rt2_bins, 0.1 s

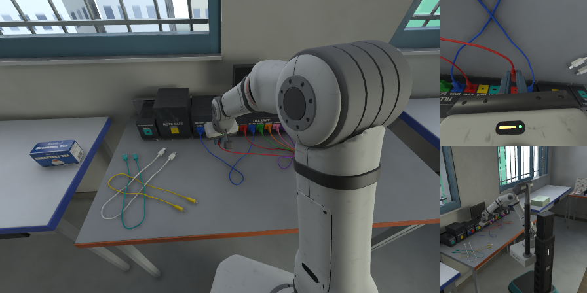R 515 343 76, 28 20 -94, -57 82 0, 11. Base. Head 17 46. Camera 1 175 603, 66 21 -72, 30 -95 0

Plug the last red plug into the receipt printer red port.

0 133 135 125 127 128 117 255 128 128 128 128 128
